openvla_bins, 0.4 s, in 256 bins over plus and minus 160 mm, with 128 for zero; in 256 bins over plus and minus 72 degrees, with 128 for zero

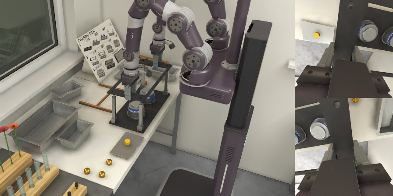R 58 -199 1885, -3 83 55, 39 -50 77, 48. L -82 -17 1601, -4 83 55, 39 -50 78, 48. Base. Camera 1861, 4 -83 -55

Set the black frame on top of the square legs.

128 134 133 128 128 128 118 128 135 133 128 128 128 117 128 128 128
